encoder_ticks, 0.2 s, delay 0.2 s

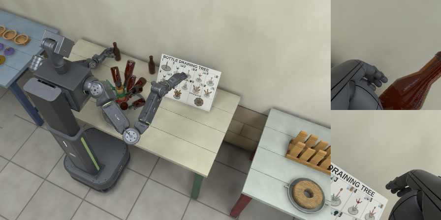R joints -47 50 67 127 53 -48 20, 389 -539 339, 52 -17 -84, 80 -26 55, 81, tips 12 -10 103, 17 88 105, 4 89 105, -10 90 103, -24 88 86. L joints 27 25 -51 62 53 20 75, 628 107 68, 50 -87 -7, -87 -50 0, 67, tips 13 -1 105, 17 -80 106, 3 -81 105, -10 -80 102, -23 -81 89. Torso joints 707. Base. Camera -628 -969 1727, 48 25 -84, 44 -90 -1
1519,2615,2807,3488,2655,1505,2281,81,12,-10,103,17,88,105,4,89,105,-10,90,103,-24,88,86,2352,2328,1470,2758,2655,2273,2896,67,13,-1,105,17,-80,106,3,-81,105,-10,-80,102,-23,-81,89,707,0,0,2048

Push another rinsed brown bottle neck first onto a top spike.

1518,2615,2807,3488,2655,1506,2281,81,12,-11,104,17,89,105,4,89,105,-10,90,103,-24,88,86,2371,2289,1469,2718,2651,2271,2886,67,12,0,104,18,-79,106,3,-79,105,-10,-79,102,-24,-80,90,707,0,0,2048
